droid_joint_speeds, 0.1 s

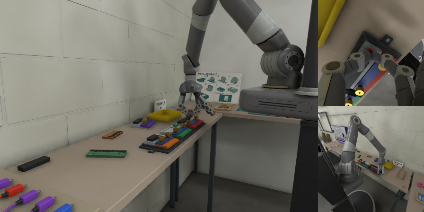R joints -47 39 -56 127 37 48 81, 476 -9 855, -1 -1 -100, -73 -68 2, 0, tips 0 -12 174, 30 112 167, 0 9 176, -30 114 166. Torso joints 736. Base. Camera -129 963 1085, 64 -75 -17, -76 -65 1

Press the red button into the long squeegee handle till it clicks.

[-0.09, -0.13, -0.20, -0.04, -0.29, 0.18, 0.08, 0.81, 0.000, -0.043, 0.003, 0.000, 0.000, 0.000, 0.000, 0.060, 0.010, 0.000, 0.010, -0.008, 0.003, 0.000, 0.000, 0.00]
